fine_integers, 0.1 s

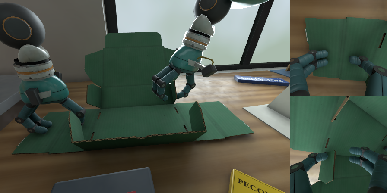R 521 -125 51, 1 30 -95, -38 88 27, 49, tips 0 -34 130, 12 32 131, -12 32 130. L 482 174 2, 1 1 -100, -1 -100 -1, 47, tips 0 32 129, 12 -32 130, -12 -32 130. Base. Head -7 29. Camera 196 -12 245, 86 -11 -49, -13 -99 0
52073,-12485,5094,-5864,29793,4556,4866,0,-3396,13021,1151,3205,13068,-1151,3155,13023,48209,17409,238,-31305,138,-118,4679,0,3184,12939,1152,-3166,13049,-1151,-3244,13035,0,0,0,-1255,5131

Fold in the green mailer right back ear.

53588,-9575,4650,-1316,30623,5270,4753,0,-3273,12975,1152,3214,13059,-1151,3160,13025,48152,17556,-546,-31286,157,-61,5009,0,3334,13145,1152,-3137,13162,-1151,-3552,13263,5,-1,0,-1257,5124
